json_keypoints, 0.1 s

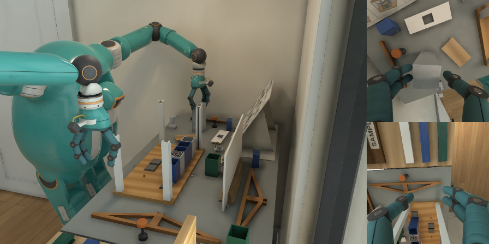R 318 -350 208, 0 0 -100, -100 -1 0, 57, tips 0 -37 145, 12 37 146, -12 37 146. L 377 425 128, 0 0 -100, -45 -89 0, 61, tips 0 40 146, 12 -39 146, -12 -39 147. Base. Camera 759 -970 584, -29 89 -35, 95 31 -1
{"right": {"points": [318.0, -350.4, 328.0, 356.9, -350.0, 208.2, 280.0, -350.5, 207.8], "thumb": [0.0, -37.2, 145.0], "index": [11.5, 36.8, 146.1], "middle": [-11.5, 36.8, 146.1]}, "left": {"points": [377.1, 425.5, 247.6, 359.1, 388.7, 127.7, 395.7, 461.5, 127.5], "thumb": [0.0, 39.5, 145.7], "index": [11.5, -39.1, 146.3], "middle": [-11.5, -39.0, 146.9]}, "base": [0.0, 0.0, 0.000]}

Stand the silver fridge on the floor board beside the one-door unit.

{"right": {"points": [318.2, -350.0, 328.2, 357.1, -349.7, 208.3, 279.8, -350.2, 208.1], "thumb": [0.0, -36.7, 145.0], "index": [11.5, 36.4, 146.1], "middle": [-11.5, 36.4, 146.1]}, "left": {"points": [377.0, 425.9, 247.8, 360.3, 390.8, 128.0, 394.8, 459.5, 127.7], "thumb": [0.0, 35.5, 145.6], "index": [11.5, -35.1, 146.3], "middle": [-11.5, -35.0, 146.9]}, "base": [0.1, 0.2, 0.000]}
